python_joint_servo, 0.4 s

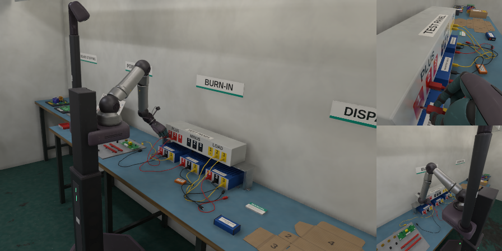R joints -17 56 13 106 94 -58 23, 539 69 175, 54 -2 -84, -4 -100 0, 1, tips 15 35 124, 16 57 126, 7 45 63, -10 42 56, -22 42 51. Torso joints 856. Base. Camera -727 -1516 887, 65 70 -29, 74 -67 5
arm.servo_j([-0.294, 0.980, 0.226, 1.845, 1.633, -1.009, 0.402])
arm.gripper.move(0.001)
arm.move_thumb(0.015, 0.035, 0.124)
arm.move_index(0.016, 0.057, 0.126)
arm.move_middle(0.007, 0.045, 0.063)
arm.move_ring(-0.010, 0.042, 0.056)
arm.move_little(-0.022, 0.042, 0.051)
torso.move(0.856)
base.move(0.000, 0.000, 0.000)

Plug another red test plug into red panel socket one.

arm.servo_j([-0.287, 0.988, 0.225, 1.816, 1.639, -1.007, 0.376])
arm.gripper.move(0.000)
arm.move_thumb(0.018, 0.052, 0.118)
arm.move_index(0.019, 0.040, 0.119)
arm.move_ring(-0.011, 0.041, 0.057)
arm.move_little(-0.021, 0.042, 0.051)
